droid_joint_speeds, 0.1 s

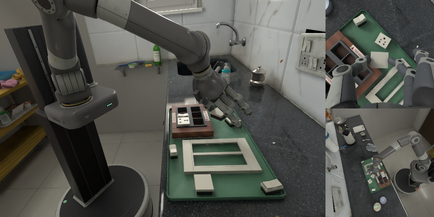R joints 25 36 48 98 -20 47 20, 657 211 94, 17 41 -90, 96 -26 7, 44, tips 0 -36 176, 30 97 175, 0 32 178, -30 94 176. Torso joints 685. Base. Camera 864 -397 444, -54 70 -46, 82 57 -9

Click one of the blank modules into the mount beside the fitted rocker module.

[-0.06, -0.43, -0.13, 0.54, 0.31, -0.59, 0.83, 0.81, 0.000, 0.000, 0.000, 0.000, 0.000, 0.000, 0.000, 0.000, 0.000, 0.000, 0.000, 0.000, 0.000, 0.000, 0.000, 0.00]
